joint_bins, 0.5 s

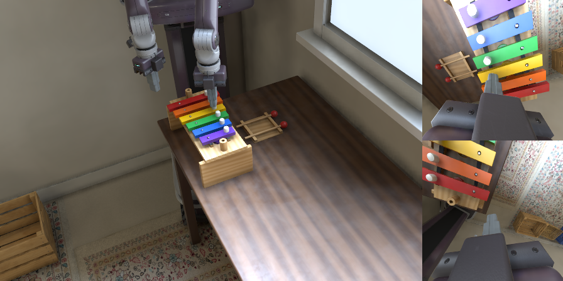R joints -3 40 8 125 2 7 -45, 358 -170 934, 1 1 -100, 71 -70 0, 0. L joints -25 51 15 91 1 23 10, 429 10 891, 0 0 -100, -25 -97 0, 0. Torso joints 790. Base. Camera 1608 -56 1743, -76 3 -65, 12 99 -10

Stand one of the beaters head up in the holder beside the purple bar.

128 128 128 129 128 127 128 0 128 123 126 130 129 134 127 81 128 128 128 128
